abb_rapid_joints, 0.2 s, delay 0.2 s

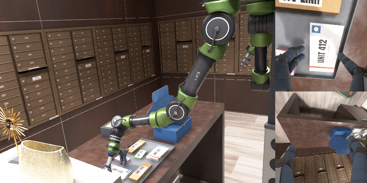R joints 75 16 128 34 -107 -156, 315 -567 413, 45 34 -83, -46 88 11, 126, tips 0 -75 146, 12 74 147, -12 74 147. L joints 20 21 57 -41 -76 -88, 535 462 33, 0 0 -100, -22 98 0, 83, tips 0 51 145, 12 -49 147, -12 -49 147. Torso joints 817. Base. Camera -342 1051 723, 72 -65 -26, -69 -72 -10
T_ROB_R: MoveAbsJ [74.7,16.2,128.1,34.3,-107.2,-156.3], vmax, fine, tool0;
T_ROB_R: g_MoveTo 126.1;
T_ROB_R: Set_thumb [0.0,-74.9,145.6];
T_ROB_R: Set_index [11.5,73.7,146.7];
T_ROB_R: Set_middle [-11.5,73.7,146.7];
T_ROB_L: MoveAbsJ [20.2,21.4,56.9,-41.1,-76.2,-88.2], vmax, fine, tool0;
T_ROB_L: g_MoveTo 83.0;
T_ROB_L: Set_thumb [0.0,51.0,145.5];
T_ROB_L: Set_index [11.5,-49.2,147.0];
T_ROB_L: Set_middle [-11.5,-49.2,147.0];
Set_torso [816.9];
Set_base [0.0,0.0,0.0];

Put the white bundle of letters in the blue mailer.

T_ROB_R: Set_index [11.5,73.6,146.8];
T_ROB_R: Set_middle [-11.5,73.6,146.7];
T_ROB_L: MoveAbsJ [19.3,21.2,56.8,-41.0,-76.6,-87.3], vmax, fine, tool0;
T_ROB_L: Set_thumb [0.0,50.9,145.1];
T_ROB_L: Set_index [11.5,-49.5,147.0];
T_ROB_L: Set_middle [-11.5,-49.5,147.0];
Set_base [0.2,0.1,0.0];
